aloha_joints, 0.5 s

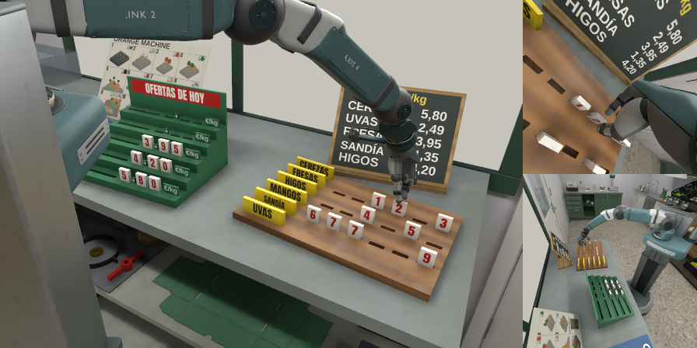R joints 66 83 45 25 -32, 348 -660 69, -33 -6 -94, 75 -62 -22, 10, tips 15 29 124, 16 64 125, 6 43 74. Torso joints 844. Base. Camera -441 -326 567, 87 -1 -49, 0 -100 2
[1.151, 1.450, 0.778, 0.435, -0.567, 0.11, 0.015, 0.029, 0.124, 0.016, 0.064, 0.125, 0.006, 0.043, 0.074, 0.844, 0.000, 0.000, 0.000]

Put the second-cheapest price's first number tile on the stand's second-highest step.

[1.151, 1.512, 0.720, 0.430, -0.567, 0.04, 0.015, 0.034, 0.124, 0.016, 0.061, 0.126, 0.006, 0.043, 0.074, 0.844, 0.000, 0.000, 0.000]
